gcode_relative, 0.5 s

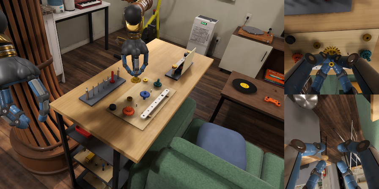R 612 -436 249, 54 -19 -82, 84 23 49, 49, tips 0 -35 179, 34 0 179, 0 34 179, -34 0 179. L 663 103 144, 17 -4 -98, -60 79 -14, 7, tips 0 12 179, 13 0 179, 0 -15 180, -14 0 179. Camera 1039 -658 703, -30 71 -64, 88 47 11

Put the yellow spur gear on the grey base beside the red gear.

T1 G91 G1 X-0.4 Y0.2 Z0.2 A0.0 B0.0 C0.0 S48.9
T2 G91 G1 X-72.0 Y-16.8 Z28.0 A0.7 B-5.2 C-8.5 S0.0
